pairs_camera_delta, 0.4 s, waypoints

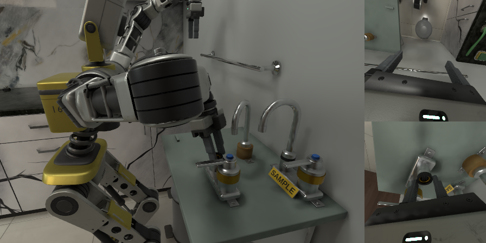R 100 92 567, 28 94 18, 61 -32 73, 38. L 50 -391 903, 1 92 39, -15 -38 91, 110. Base. Camera 379, -1 -92 -39

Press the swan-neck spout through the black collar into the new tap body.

R: position x=-1 y=-1 z=+0 grip=+14 | L: position x=+0 y=+0 z=+0 | base forward=+0 left=+0 turn_left=+0.0
